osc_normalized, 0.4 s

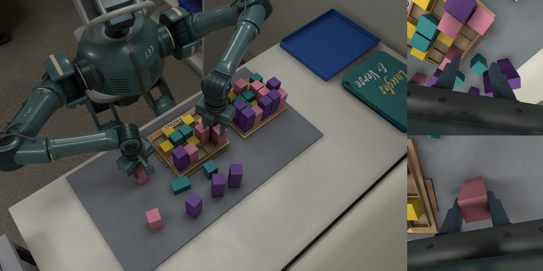R 380 -138 77, 0 -1 -100, 35 -94 1, 38. L 427 116 185, 0 -1 -100, 86 51 -1, 48. Base. Camera 900 -227 1075, -45 29 -85, 53 85 1

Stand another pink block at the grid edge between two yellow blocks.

[-0.023, 0.053, 0.325, 0.002, 0.000, -0.053, 1.00, 0.126, 0.002, -0.036, 0.000, 0.000, 0.067, 0.14, 0.000, 0.000, 0.000]
